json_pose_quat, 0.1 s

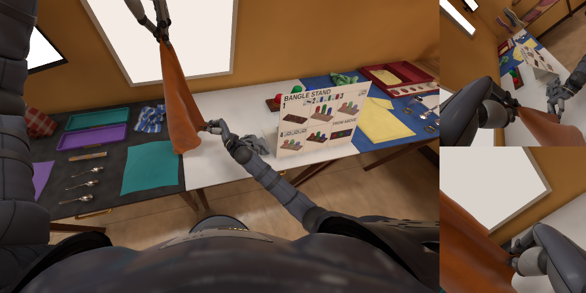R 539 44 932, 33 92 -21, 94 -30 15, 0, tips 13 43 124, 21 48 125, 3 49 126, -13 47 121, -27 49 109. L 539 115 1263, 3 -13 -99, -24 96 -14, 0, tips 15 -51 121, 23 -55 127, 5 -39 121, -12 -47 122, -28 -49 109. Base. Head -3 58. Camera 119 -4 1429, 53 -3 -85, -5 -100 0
{"right": {"position": [0.539, 0.044, 0.932], "rotation": [0.321, -0.599, -0.497, -0.540], "gripper": 0.000, "thumb": [0.013, 0.043, 0.124], "index": [0.021, 0.048, 0.125], "middle": [0.003, 0.049, 0.126], "ring": [-0.013, 0.047, 0.121], "little": [-0.027, 0.049, 0.109]}, "left": {"position": [0.539, 0.115, 1.263], "rotation": [0.009, -0.124, 0.990, -0.068], "gripper": 0.000, "thumb": [0.015, -0.051, 0.121], "index": [0.023, -0.055, 0.127], "middle": [0.005, -0.039, 0.121], "ring": [-0.012, -0.047, 0.122], "little": [-0.028, -0.049, 0.109]}, "base": [0.000, 0.000, 0.000], "head": [-0.054, 1.012]}

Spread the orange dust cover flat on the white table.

{"right": {"thumb": [0.021, 0.084, 0.098], "index": [0.018, 0.024, 0.112], "middle": [0.005, 0.036, 0.118]}, "left": {"rotation": [0.009, -0.123, 0.990, -0.068], "thumb": [0.021, -0.082, 0.101], "index": [0.018, -0.025, 0.113], "middle": [0.006, -0.035, 0.118], "little": [-0.027, -0.050, 0.109]}}
